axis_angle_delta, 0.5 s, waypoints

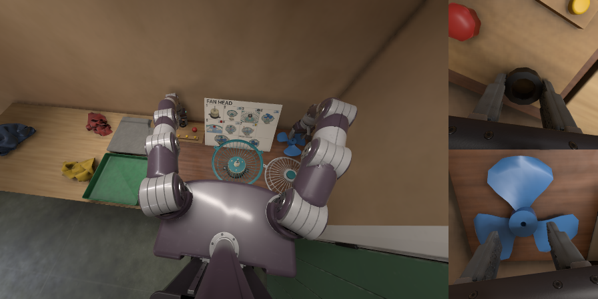R 539 -367 83, 0 0 -100, -16 99 0, 63. L 593 374 22, 2 0 -100, -31 95 -1, 48. Base. Camera 7 8 866, 45 6 -89, 13 -99 0

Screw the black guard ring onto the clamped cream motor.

right position: 0.0 0.0 0.0
left position: -9.1 -7.1 10.0; rotation: -0.02 0.01 1.00 20.6; gripper: 3.7
base: 0.0 0.0 0.0
